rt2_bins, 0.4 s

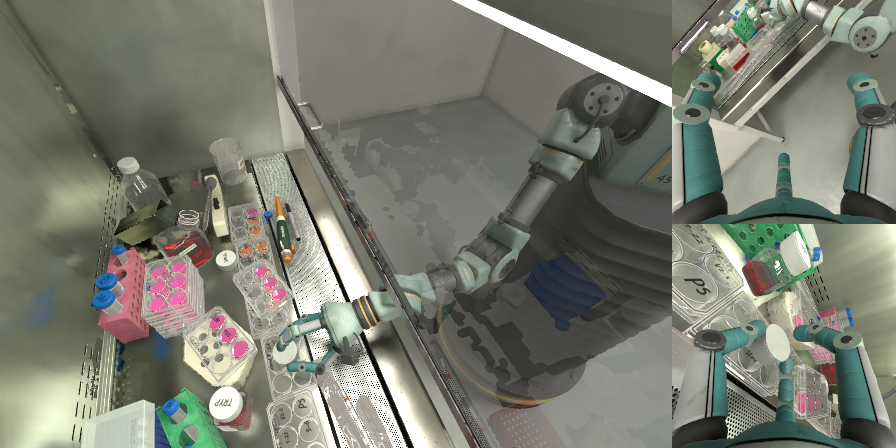R 632 -601 63, 66 -69 -31, -52 -71 48, 41, tips 0 -32 147, 18 10 143, -27 19 146. L 403 19 229, 34 -79 -50, -91 -41 2, 142, tips 0 82 147, 71 -41 147, -71 -41 147. Camera 792 -430 677, -60 -27 -76, -42 91 1

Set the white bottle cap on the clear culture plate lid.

0 128 128 123 128 128 128 196 128 125 129 132 130 129 124 131 129 128 128 128 128 128 128 0 128 128 128 128 128 128 128 128 128
